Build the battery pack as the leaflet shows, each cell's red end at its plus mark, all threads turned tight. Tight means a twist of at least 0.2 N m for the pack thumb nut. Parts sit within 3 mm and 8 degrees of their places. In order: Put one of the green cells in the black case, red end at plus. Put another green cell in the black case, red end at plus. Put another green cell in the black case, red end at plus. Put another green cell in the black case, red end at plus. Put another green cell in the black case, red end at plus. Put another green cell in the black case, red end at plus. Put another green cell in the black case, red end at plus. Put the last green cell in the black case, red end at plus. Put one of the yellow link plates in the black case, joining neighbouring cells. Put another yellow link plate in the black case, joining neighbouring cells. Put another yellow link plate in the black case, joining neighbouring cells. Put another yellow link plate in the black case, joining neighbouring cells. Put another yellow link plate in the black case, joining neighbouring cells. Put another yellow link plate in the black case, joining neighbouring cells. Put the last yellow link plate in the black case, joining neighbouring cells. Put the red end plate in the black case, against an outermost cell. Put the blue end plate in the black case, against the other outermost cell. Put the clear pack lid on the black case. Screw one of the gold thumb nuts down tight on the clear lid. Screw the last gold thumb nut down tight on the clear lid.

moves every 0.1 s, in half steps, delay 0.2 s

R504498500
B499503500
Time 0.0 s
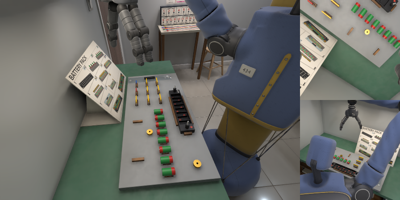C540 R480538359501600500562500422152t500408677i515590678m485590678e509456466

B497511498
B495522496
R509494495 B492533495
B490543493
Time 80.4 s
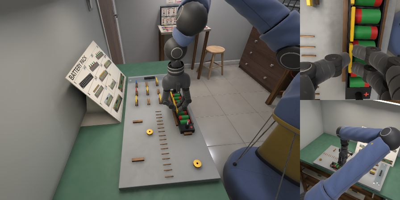C540 R525610369508600500599492506000t500490676i515511677m485511677e563483461

Rt500498500i500504500m500504500
hold
Rt500498500
Rt500497500
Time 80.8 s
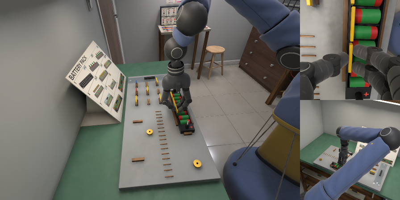C540 R525610369508600500599492506005t500486676i515514678m485515678e563483461

R500486502t500497500i500501500
R491464505
R471456513
R441468526t500499500
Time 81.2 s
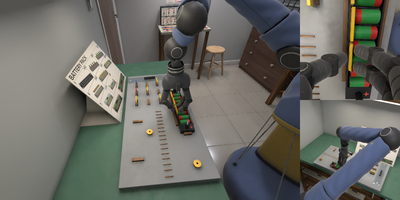C540 R524609369508600500599492506009t500484676i515516678m485516678e563483462

R418488538
R407500543502498500500e483512488
R407506543502498502500
R409506541
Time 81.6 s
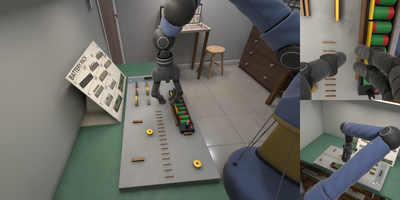C540 R513603374509600499599491506011t500482676i515516678m485516678e565481461

R409504541502500504500
R409506541
R418506536502498504500
R437506530
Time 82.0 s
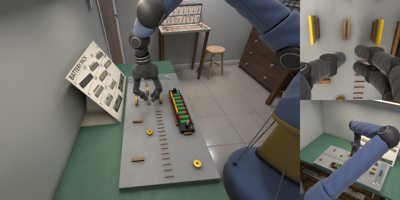C540 R492605383509600500599491507011t500482676i515516678m485516678e561483457

R462502518
R485498509
hold
hold
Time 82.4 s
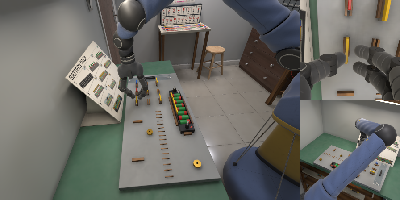C540 R478607390508600500599492508011t500482676i515516678m485516678e557484453

hold
R502508500
R502520500
R502524500
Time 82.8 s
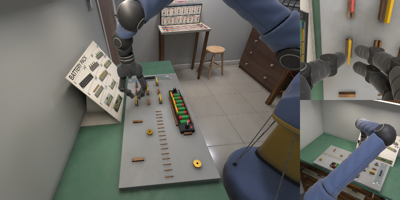C540 R477607390507600500599493508011t500482676i515516678m485516678e557484453

R502518500t500504500i500496500m500497500
R504510500i500495500m500496500
Rt500504500m500496500
Rt500504500i500495500m500496500
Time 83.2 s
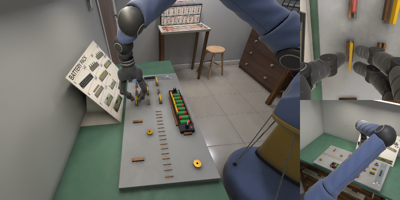C540 R477612390507600500599493508010t500483676i515516678m485516678e556486453

Rt500504500i500495500m500496500
Rt500499500i500498500m500495500
Rt500510496i500493497m500493497
R502494498t500520489i500485492m500486493
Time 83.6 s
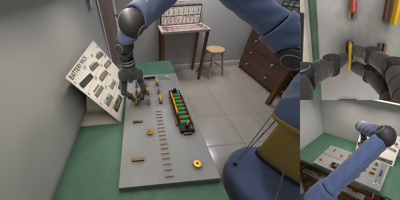C540 R477612390507600500599493508002t500487677i515511679m485512678e556487453

R509474495502500500500t500530483i500479488m500480489
R519450488t500528484i500479489
R543440468502500500500t500527485i500479490m500480490e516476498
R567448451504500500500e515476495
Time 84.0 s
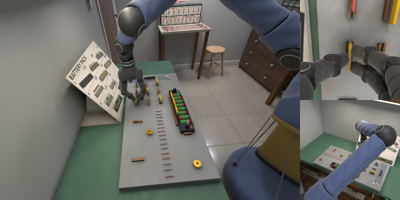C540 R477611390507600501599493507000t500488676i515510677m485510677e556485453

R580466440506500501500
R587482434506500501500
R589490435504500498500
R589490435504500498500
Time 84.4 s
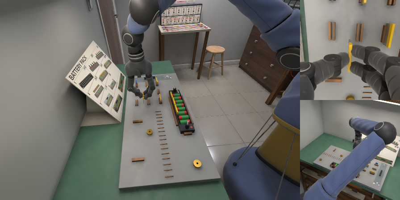C540 R490601381506600503600494507000t500489675i515510677m485510677e561479452

R589488435504500498500
R589488433504500498500
R589494435504500498500
R583506438504500498500e487498467
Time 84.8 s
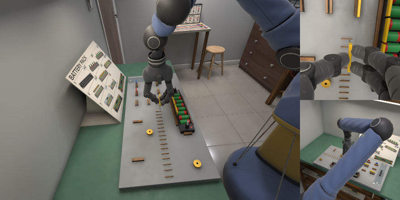C540 R508599367505600508600494507000t500489675i515510677m485510677e563474447

R561524456e470526483
R535536475e460546500
R513524491e469538507
Re485520505
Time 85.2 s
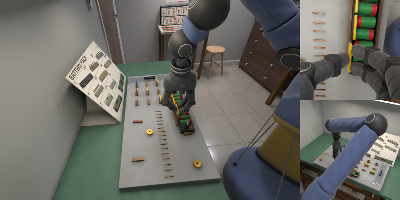C540 R524600355505599511600494507000t500489675i515510677m485510677e561472440

R504496498
hold
R504498498
R502504500498502498500
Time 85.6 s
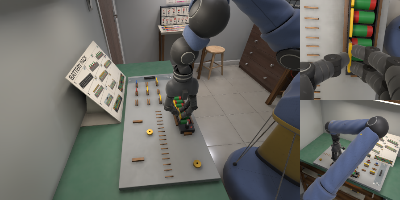C540 R526604354506599510600494507000t500489675i515510677m485510677e557477441

R504510502496502498500
R504510504
R504508502
R502506500
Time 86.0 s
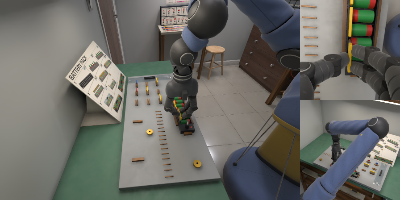C540 R526606354507599509600492506000t500489675i515510677m485510677e557479443

R502504500
R500504500
R500504498
R502504496
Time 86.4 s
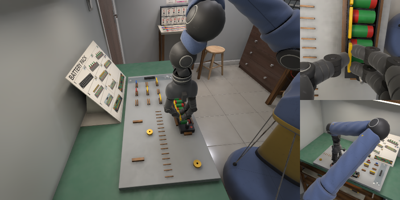C540 R526607355507599509600492506000t500489675i515510677m485510677e556479442

R502502496498500500500
R502502500492500501500
R504502504486500501500
R505504507484500498500
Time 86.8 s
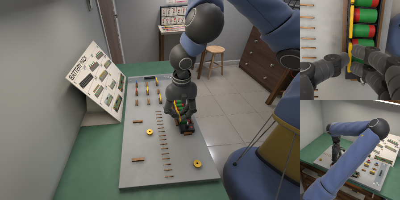C540 R526609354507599508600492506000t500489675i515510677m485510677e555480442

R503504506488500499500
hold
hold
hold
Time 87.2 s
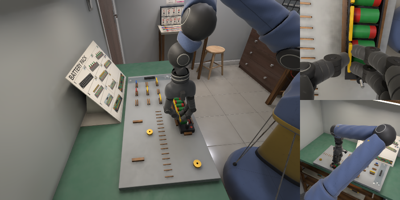C540 R526610355508600498599492507000t500489675i515510677m485510677e556486453

hold
hold
Rt500526486i500478489m500479489
Rt500514494i500489495m500489495
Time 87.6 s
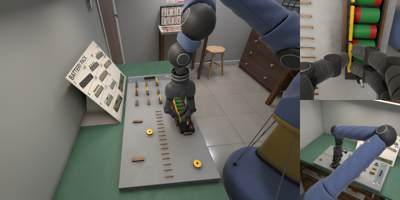C540 R526610355508600498599493507000t500489675i515510677m485510677e556486453

Rt500501500i500499500m500499500
Rt500499500i500501500m500501500
Rt500498500i500503500m500503500
Rt500497499i500503499m500503499
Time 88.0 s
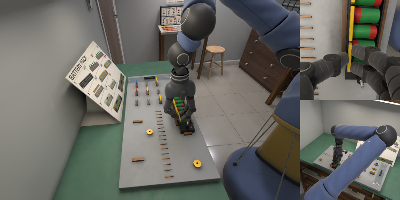C540 R526610355508600498599492507001t500487676i515511678m485511678e556486454

hold
Rm500502500
Ri500503501m500502501
R499488506t500499501m500502501
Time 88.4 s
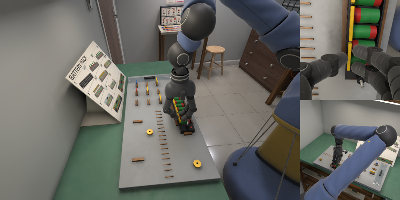C540 R526610355508600498599492507007t500484675i515514677m485514677e556486454

R492470515t500498501
R480466536e515508534
R463480565m500501500
R451496586502500500500
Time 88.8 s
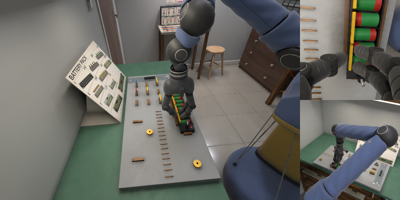C540 R524606359507600498599493507010t500483676i515516678m485515678e559486458

R445498591
R445498591e525494531
R447498591504500502500e526488523
R447494591
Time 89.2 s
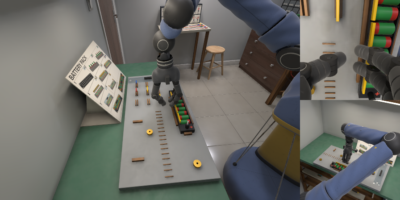C540 R513606375508600498599492507011t500482676i515516678m485516678e562489466

R446498593504500502500e518494518
R444498593e520478502
R445496591504500502500
R454498580504500502500
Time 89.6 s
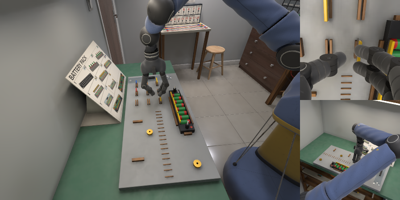C540 R501606395508600499599492507011t500482676i515516678m485516678e568487472

R466502561
R480504536
R492500515
hold
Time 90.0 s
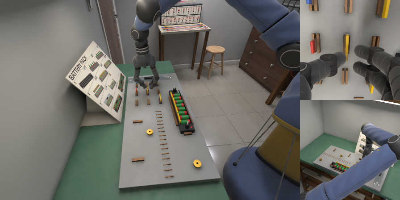C540 R492607411507600499599493507011t500482676i515516678m485516678e570486475

hold
hold
R502508500
R502520500
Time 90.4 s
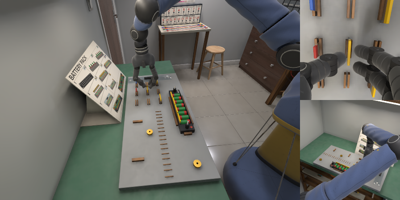C540 R491607412507600500600493507011t500482676i515516678m485516678e571486475

R502524498
R502518498t500504500i500496500m500496500
R502508498i500495500m500495500
R502502500t500504500i500495500
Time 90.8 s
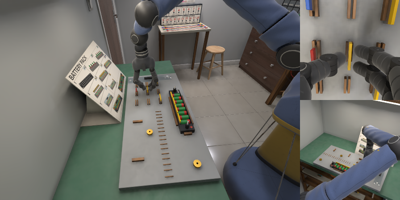C540 R491611412507600500599493507011t500482676i515516678m485516678e569488475

Rt500504500i500495500m500495500
Rt500499500i500495500m500495500
Rt500501500i500499500m500499500
Rt500511495i500492496m500492496
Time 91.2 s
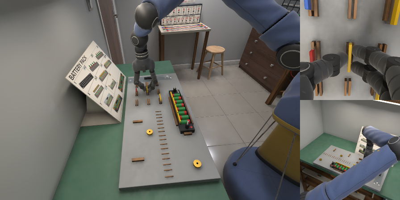C540 R491613412507600500600493507002t500486677i515511679m485511679e569489475

R504494498t500523489i500485492m500485492
R511474495502500500500t500529484i500478489m500479489
R521450488t500527485i500479489
R549446473504500500500i500478489
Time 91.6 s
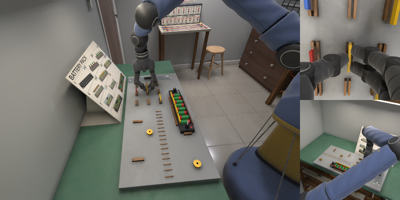C540 R492611411507600501600493507000t500488676i515510678m485510678e569488475

R576458461504500500500m500479489
R591472453506500501500
R596482449506500501500
R596486449506500499500
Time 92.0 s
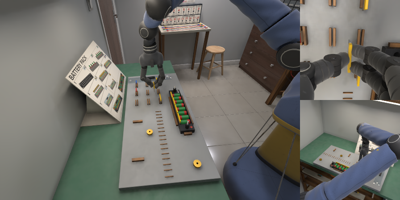C540 R503603406506600503600494507000t500489675i515509678m485510677e574483475

R598488450506500499500
R596490449506500499500
R591496451504500498500
R568512465502500496500
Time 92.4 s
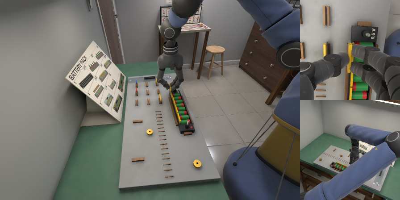C540 R526600394505599509600495507000t500489675i515509678m485510677e578476473

R540526480
R517520490500500498500
hold
R504496498
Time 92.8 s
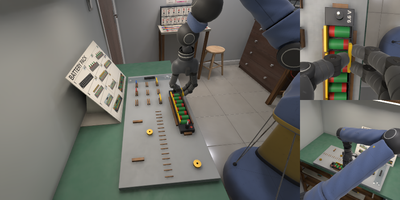C540 R535604389506599511600494507000t500489675i515509678m485510677e577476470

hold
hold
R504498498500500498500
R504498496500500496500
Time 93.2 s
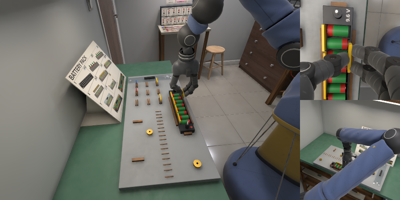C540 R536604389506599511600494507000t500489675i515509678m485510677e576476470

R504504498
R502510500
R502512502
R502508500
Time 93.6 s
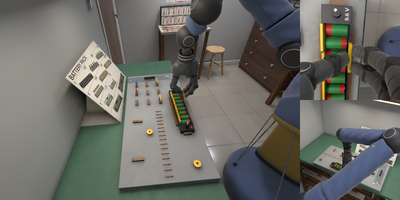C540 R536605388508599511599492507000t500489675i515509678m485510677e575476469

R502506500
R504504500
R504504498
R504506498
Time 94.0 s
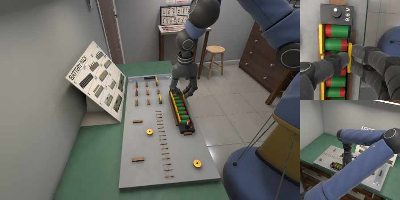C540 R536607389508599511599492507000t500489675i515509678m485510677e574477469

R504504496
R502502496498500500500
R502500500492500499500
R501502506486500499500
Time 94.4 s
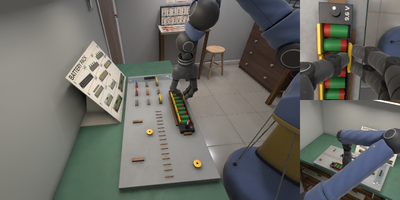C540 R536609388508599511599492507000t500489675i515510678m485509677e574478469

R501504508486500499500
R502506504488500499500
R502504500
hold
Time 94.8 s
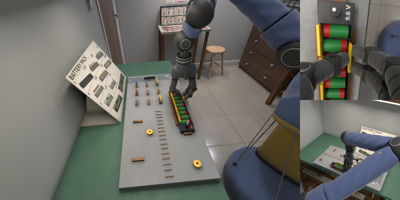C540 R536610389509600501599491507000t500489675i515510678m485509677e575486480

hold
hold
hold
hold
